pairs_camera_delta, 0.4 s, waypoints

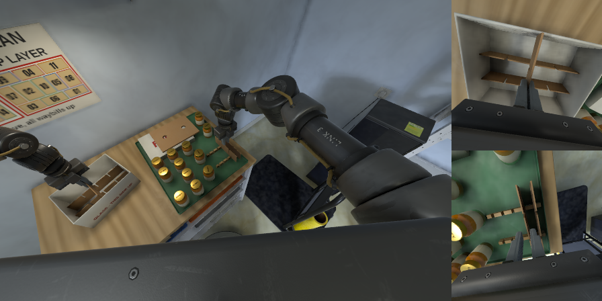R -1 -48 801, 0 57 82, 77 -52 37, 16. L -597 144 650, 2 59 81, 56 -68 48, 2. Base. Head -5 55. Camera 731, 0 -57 -82

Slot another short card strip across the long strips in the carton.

R: position x=+0 y=+0 z=+0 | L: position x=+0 y=+13 z=+19 rotation rx=+0.1 ry=-0.3 rz=-0.4 grip=-2 | base forward=+1 left=+0 turn_left=+0.0
